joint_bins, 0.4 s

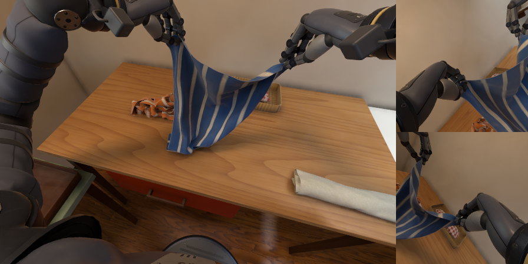R joints 71 37 -36 125 58 -83 35, 510 -79 1214, 36 25 -90, 74 51 44, 0, tips 15 40 125, 21 53 126, 4 50 125, -12 48 122, -27 49 109. L joints 63 55 -27 128 63 -73 32, 513 179 1224, 46 -24 -85, -76 39 -52, 0, tips 17 -47 121, 23 -59 126, 4 -56 125, -12 -52 122, -28 -53 109. Torso joints 704. Base. Head 15 52. Camera 123 19 1409, 60 16 -79, 26 -97 0

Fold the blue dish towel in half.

125 149 140 132 127 131 133 0 128 128 128 128 128 128 128 128 128 128 128 128 128 128 128 154 97 106 125 105 100 150 0 128 128 128 128 128 128 128 128 128 128 128 128 128 128 128 128 128 128 128 128 128
